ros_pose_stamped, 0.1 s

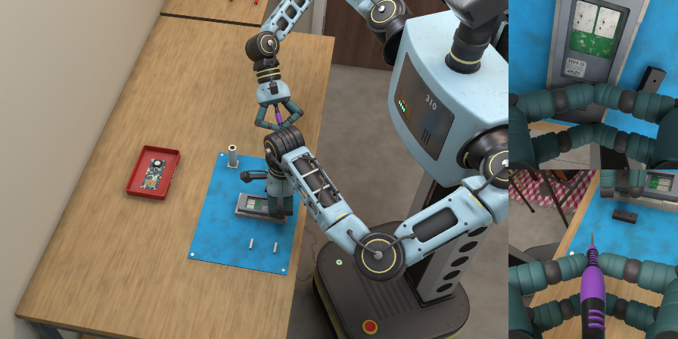R 349 -188 81, 1 75 -66, 98 -13 -13, 3, tips 18 -10 107, 19 9 108, -19 5 109, -19 -4 109. L 412 -34 17, 2 -1 -100, -26 -97 0, 0, tips 19 5 108, 19 -6 108, -19 -5 106, -19 5 107. Base. Camera 707 680 1135, -19 -59 -79, -95 31 0
right_pose: {position: {x: 0.3488, y: -0.1883, z: 0.0809}, orientation: {x: -0.702, y: -0.583, z: -0.267, w: 0.312}}
right_gripper: {position: 0.0029}
right_thumb: {thumb_x: 0.0179, thumb_y: -0.0098, thumb_z: 0.1071}
right_index: {index_x: 0.0186, index_y: 0.0093, index_z: 0.1076}
right_middle: {middle_x: -0.0186, middle_y: 0.0049, middle_z: 0.1087}
right_ring: {ring_x: -0.0186, ring_y: -0.0044, ring_z: 0.1089}
left_pose: {position: {x: 0.4120, y: -0.0335, z: 0.0174}, orientation: {x: 0.991, y: -0.131, z: 0.012, w: 0.003}}
left_gripper: {position: 0.0000}
left_thumb: {thumb_x: 0.0186, thumb_y: 0.0054, thumb_z: 0.1078}
left_index: {index_x: 0.0186, index_y: -0.0055, index_z: 0.1078}
left_middle: {middle_x: -0.0186, middle_y: -0.0055, middle_z: 0.1062}
left_ring: {ring_x: -0.0186, ring_y: 0.0049, ring_z: 0.1065}
base: {forward: 0.0000, left: 0.0000, turn_left: 0.000}

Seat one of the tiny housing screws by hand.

right_pose: {position: {x: 0.3495, y: -0.1883, z: 0.0806}, orientation: {x: -0.702, y: -0.582, z: -0.266, w: 0.312}}
right_gripper: {position: 0.0000}
right_thumb: {thumb_x: 0.0172, thumb_y: 0.0001, thumb_z: 0.0983}
right_index: {index_x: 0.0266, index_y: -0.0057, index_z: 0.0936}
right_middle: {middle_x: -0.0186, middle_y: -0.0131, middle_z: 0.0922}
right_ring: {ring_x: -0.0186, ring_y: 0.0136, ring_z: 0.0916}
left_pose: {position: {x: 0.4123, y: -0.0330, z: 0.0133}, orientation: {x: 0.991, y: -0.131, z: 0.005, w: 0.001}}
left_thumb: {thumb_x: 0.0185, thumb_y: 0.0025, thumb_z: 0.1069}
left_index: {index_x: 0.0186, index_y: -0.0014, index_z: 0.1059}
left_middle: {middle_x: -0.0186, middle_y: -0.0022, middle_z: 0.1056}
left_ring: {ring_x: -0.0186, ring_y: 0.0022, ring_z: 0.1060}
